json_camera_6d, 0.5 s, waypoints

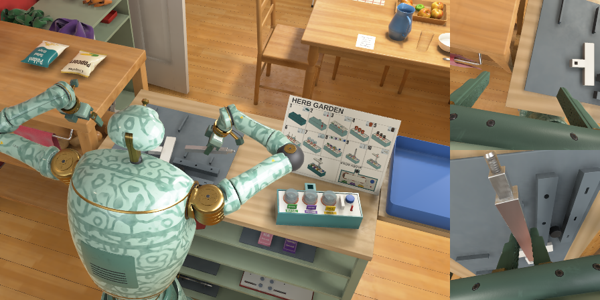R -67 -3 1819, -41 57 71, -18 71 -68, 19. L -519 -113 1724, 12 33 93, 95 23 -21, 110. Base. Camera 1391, 2 -70 -72
{"right": {"position": [-0.067, -0.003, 1.819], "rotation": [0.896, 0.404, 0.185, -0.181, 0.712, -0.678], "gripper": 0.019}, "left": {"position": [-0.519, -0.113, 1.724], "rotation": [0.280, -0.915, 0.291, 0.952, 0.226, -0.206], "gripper": 0.110}, "base": [0.000, 0.000, 0.000]}

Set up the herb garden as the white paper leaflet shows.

{"right": {"position": [0.034, 0.025, 1.730], "rotation": [0.970, -0.136, 0.204, 0.241, 0.685, -0.687], "gripper": 0.000}, "left": {"position": [-0.519, -0.113, 1.724], "rotation": [0.280, -0.915, 0.290, 0.952, 0.226, -0.206], "gripper": 0.110}, "base": [0.000, 0.000, 0.000]}
